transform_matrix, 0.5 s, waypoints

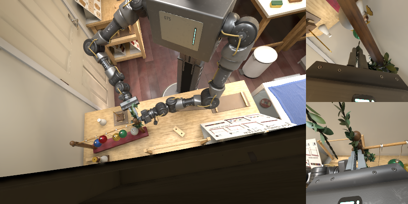R 562 -58 278, 54 81 -21, 83 -55 0, 7. L 592 -91 193, 81 -58 -5, 42 53 74, 7. Base. Camera 655 252 1104, -25 -30 -92, -51 85 -14
right matrix: 0.117 0.834 0.540 0.562 0.177 -0.552 0.815 -0.058 0.977 0.000 -0.212 0.278; gripper: 0.007
left matrix: 0.403 0.422 0.812 0.592 0.617 0.530 -0.582 -0.091 -0.676 0.735 -0.047 0.193; gripper: 0.007
base: 0.000 0.000 0.000

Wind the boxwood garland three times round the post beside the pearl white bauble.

right matrix: 0.118 0.834 0.539 0.562 0.176 -0.551 0.815 -0.058 0.977 -0.001 -0.212 0.278; gripper: 0.004
left matrix: 0.516 0.210 0.831 0.595 0.782 0.280 -0.557 -0.088 -0.350 0.937 -0.020 0.194; gripper: 0.006
